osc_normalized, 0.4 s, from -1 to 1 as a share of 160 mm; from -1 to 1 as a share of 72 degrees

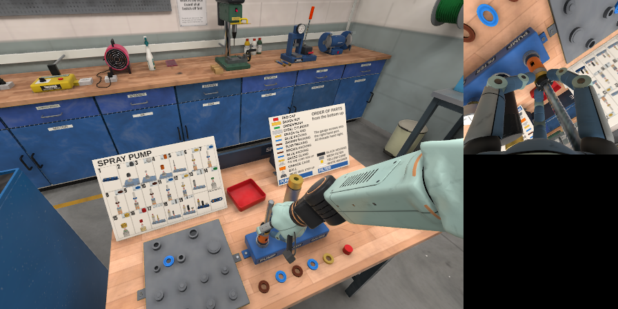R 403 115 121, 29 35 -89, 55 70 45, 27, tips 0 -19 144, 21 8 146, -22 8 146. Base. Camera 63 213 669, 78 2 -62, 3 -100 0

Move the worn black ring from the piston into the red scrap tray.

[0.005, 0.010, 0.043, 0.000, 0.000, 0.000, 0.83, 0.000, 0.000, 0.000, 0.000, 0.000, 0.000, 0.000, 0.000, 0.000, 0.000, 0.000, 0.000]
